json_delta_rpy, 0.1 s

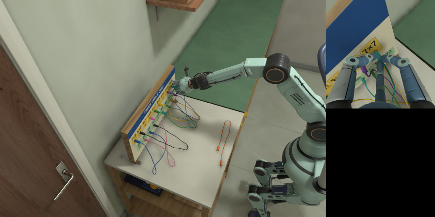R 723 -39 186, 75 -24 -62, -66 -34 -67, 8, tips 0 -19 147, 8 4 144, -8 3 144. Base. Camera 259 963 1198, 33 -59 -73, -90 -43 -6

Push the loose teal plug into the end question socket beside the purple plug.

{"arm": {"position": {"x": 5.0, "y": -0.2, "z": 0.0}, "grip": 0.00}}
